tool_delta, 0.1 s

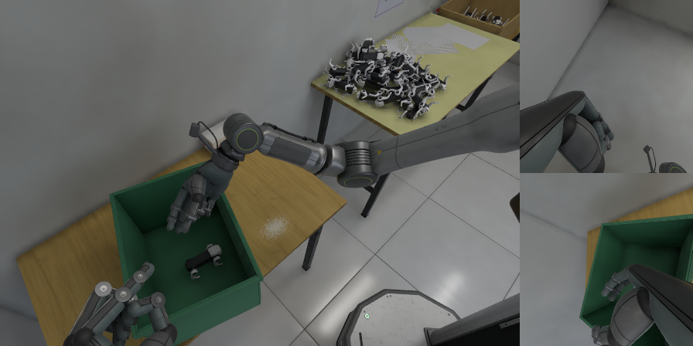R -188 581 313, -30 27 -91, -55 73 40, 56, tips 18 19 147, 28 93 149, 8 93 149, -12 48 78, -26 47 71. L -160 385 134, 9 19 98, 81 56 -18, 0, tips 25 -53 95, 21 -56 148, 7 -51 89, -12 -48 79, -27 -46 71. Camera 936, -2 79 62, 100 2 0

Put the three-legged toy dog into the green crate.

R501498499500500500501m500500500r500500500l500500500 L500500500t500500500i499500500m500500500r500500501l500500500
